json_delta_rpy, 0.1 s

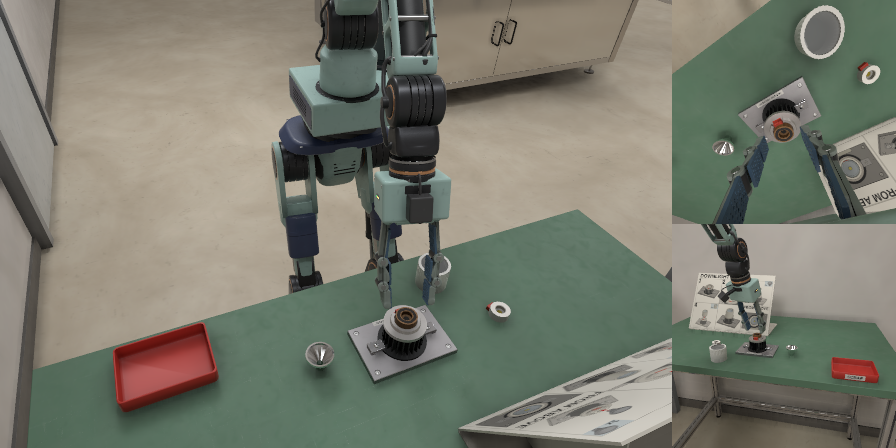R 597 -104 970, 33 -6 -94, 19 98 0, 54. Base. Camera 1011 -373 1506, -72 26 -65, 32 95 3

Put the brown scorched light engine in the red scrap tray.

{"arm": {"position": {"x": 2.1, "y": -0.1, "z": -6.2}, "rotation": {"roll": -0.3, "pitch": -0.4, "yaw": 0.0}, "grip": 0.36}}
